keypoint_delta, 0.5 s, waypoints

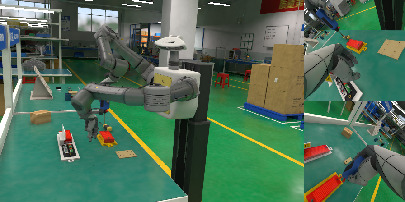R -253 346 1525, 1 100 -1, -74 1 67, 36, tips 14 23 134, 24 75 135, 6 75 135, -11 70 131. L -265 474 1253, 0 100 0, -7 0 -100, 28, tips 15 -28 135, 25 -73 135, 7 -73 135, -11 -43 71. Base. Camera 568, 1 21 98, 100 -6 0

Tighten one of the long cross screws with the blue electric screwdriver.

R500499502488501509510501489t501538487i498478493m500489496r500494498 L499500501501500504500500495t500500500i500501500 B500500500
